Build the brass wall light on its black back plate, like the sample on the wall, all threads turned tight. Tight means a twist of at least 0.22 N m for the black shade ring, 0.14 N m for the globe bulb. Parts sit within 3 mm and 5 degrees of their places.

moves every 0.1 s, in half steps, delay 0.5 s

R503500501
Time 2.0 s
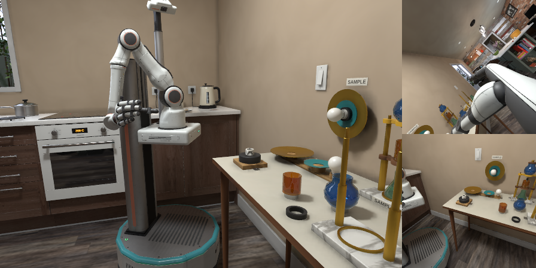C511 R441529521597494476475472407136t521485675i530648677m506649678r482650673l460647646e412447576

hold
Ri501500500m501500500r500485502l500497502
Ri503500500m502500500r501441491l502469509
Ri503500500m503500500r502416458l509424494
Rr503430425l510414454
Rr502469440l506446436
Rr501494470l501486452
Ri501500500r501500495l500501478
Rr501500497l501500495
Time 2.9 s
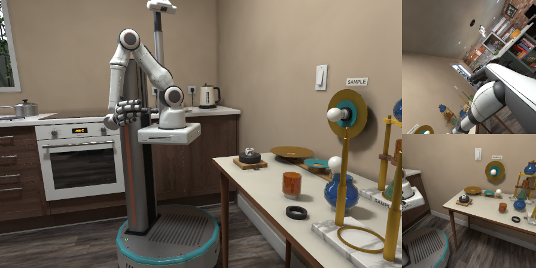C511 R441529521597494476475472407136t521485675i532648677m508649678r483588661l464608655e412447576

Rr500500497l501500497 B499498503
Rr500500497l501501498 B497493510
Rr500500497 B493485519
Rr500500497l500501498 B489477529
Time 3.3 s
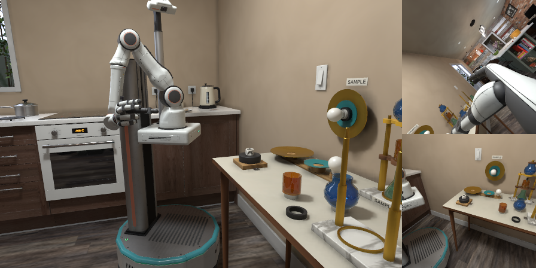C511 R441529521597494476475472407136t521484675i533648677m509649678r485556600l469555589e412447576

B486469539
B484463548
Rr500501499 B482456556
B480452561
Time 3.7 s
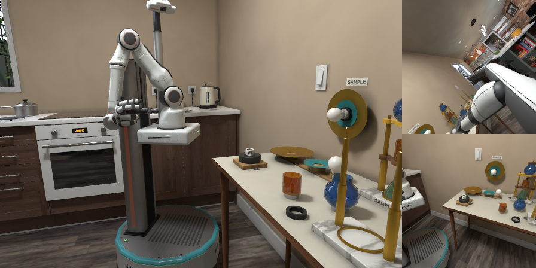C511 R442529518597494478477472407136t521484675i534648677m509649678r486557597l470555586e411447573

B479448567
B478444572
B476440576
B475437580
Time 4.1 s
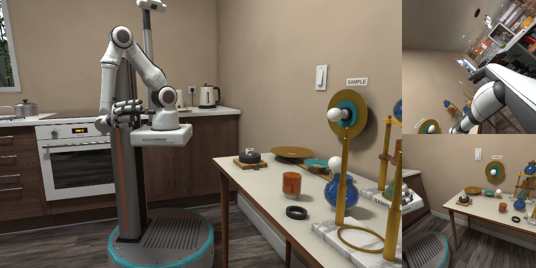C511 R443529504600494492491472404136t521484675i534648677m509649678r486557595l470556585e405447554

R501500497 B476438580
B476438580
B476439577
B476440577
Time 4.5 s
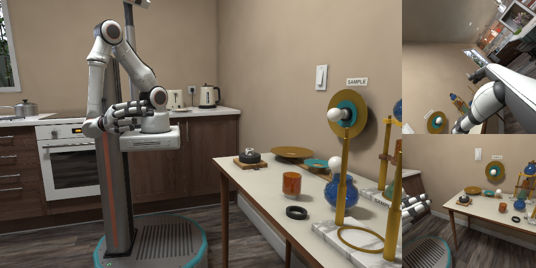C511 R450529484599494514512472405136t521484675i534648677m509649678r486557594l470556585e402447524

B478444572
B479447569
B480452561
B482457555
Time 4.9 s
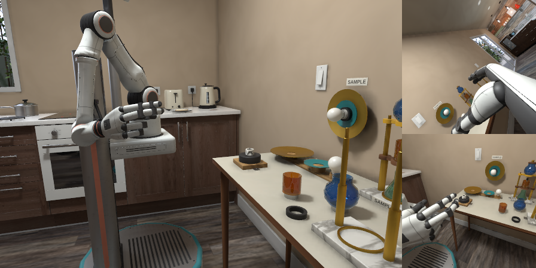C511 R463529464592494538535472410136t521484675i534648677m509649678r486557594l470556585e407447491

B484463548
B488472538
B490479528
B493486519
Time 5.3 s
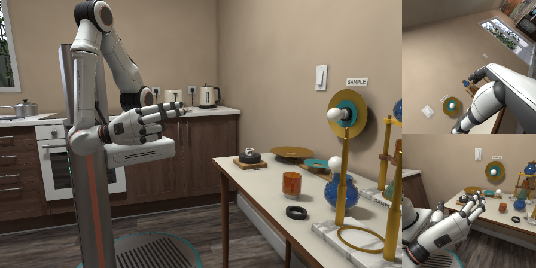C511 R478529449583494556552472419136t521484675i534648677m509649678r486557594l470556585e417447465

B497493509
hold
hold
hold
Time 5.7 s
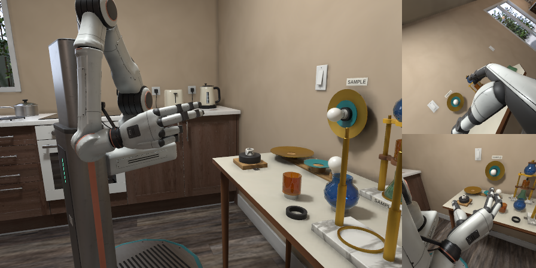C511 R488529443575494566562472426136t521484675i534648677m509649678r486557594l470556585e425447451

hold
R507500496501500504500t500504501i500493501m500496500
R517502488503498509500t500509501i500488501m500491500
R528504478506496517500t500511501i500486500m500488500
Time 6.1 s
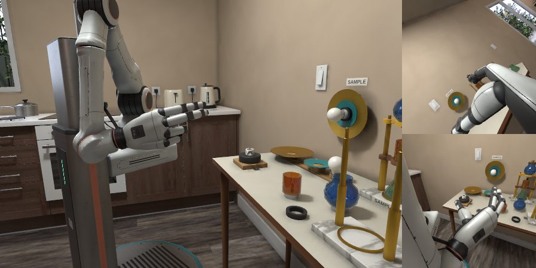C511 R489529442574494567563472427136t521484675i534648677m509649678r486557594l470556585e426447449

R539504470506498525500t500513500i500489500m500488500
R551506464508498531500t500512500i500488500m500488500
R561506461510498535500t500512500i500487500m500488500
R565504461510500537500t500513500i500488500m500488500
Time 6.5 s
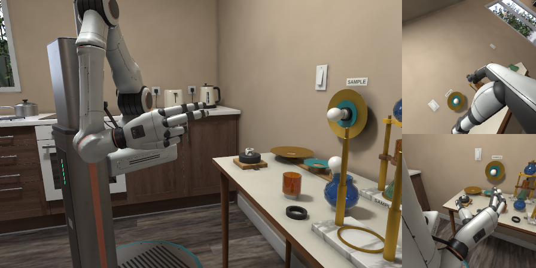C511 R490529440574495567564476427132t522489676i534641678m509645678r486557594l470556585e428446450

R570500468511502539500t500512500i500488500m500488500
R572498482509502539500t500511500i500488500m500488500
R573496497508504537500t500510500i500488500m500488500
R571490512509506539500t500510500i500488500m500488500
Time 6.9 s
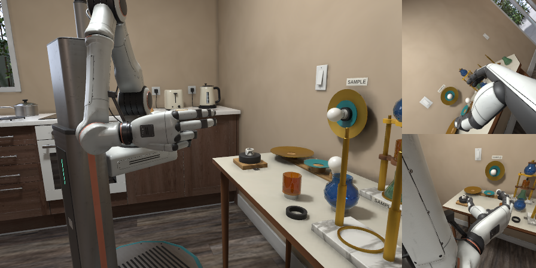C511 R501532432571505570570495429100t522505677i534624678m509629678r486557594l470556585e434442456

R566488528507506540500t500510500i500488500m500488500
R561484543506506538500t500509500i500488500m500488500
R554480554506504538500t500509500i500489500m500488500
R544478561506504538500t500510500i500494500m500488500
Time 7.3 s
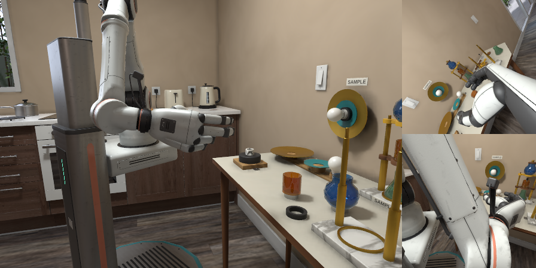C511 R516533428567518572569521430070t522519677i534608678m509613678r486557594l470556585e440437467

R539478567506506538500t500510500i500496500m500495500
R532478571506508538500t500506500i500499500
R529476573506508538500t500506499i499495499m500496499r500500498l501500499
R524476572508508537500t500501500i500499500m500497500r500500499l501500500
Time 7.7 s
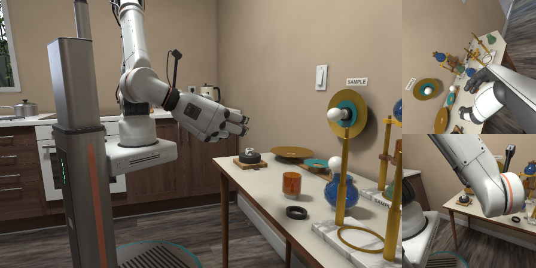C511 R529530435562531572558544432043t522531677i534593678m509598678r486557594l470556585e441431485

R522476573508508537500t500502500i500499500m500499500
R520476573506506538500t501512497i499496498m500496498r500500498l500500498
R517476577506508538500t500501500i500501500m501500500r500500501l500500501
R514478573506508536500t500502500i500499500m500498500r500500501l500500501
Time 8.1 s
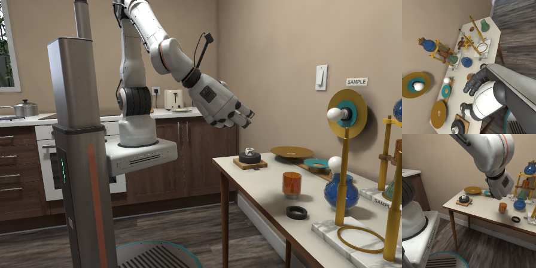C511 R536526450555543571539562432029t522540676i534589678m509592678r486557594l470556584e434430503

R512478574506508536500t500505499i500498500m500497499r500501497l500500498
R512478574506510538500t499498501i500502501m500501501r500500501l500500501
R510478573506510538500r500500501l500500501
R509482565504508532500
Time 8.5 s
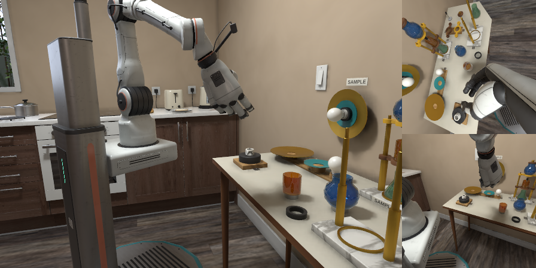C511 R540522466547554570515573433017t522548675i533586677m509587677r486557592l470556583e426431508

R506486557505508528500m500501500
R504490543505506521500
R503494527504502513500
R500498513
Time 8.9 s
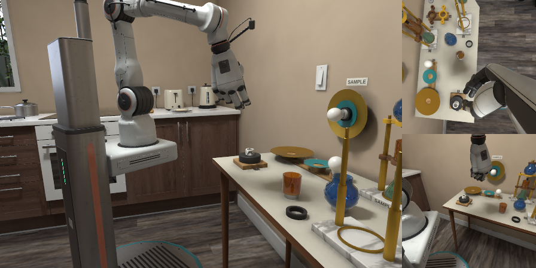C511 R542517482537564568489575435021t521545676i533588678m509588678r486557594l470556584e426430505

hold
R498500501503500501500
hold
hold
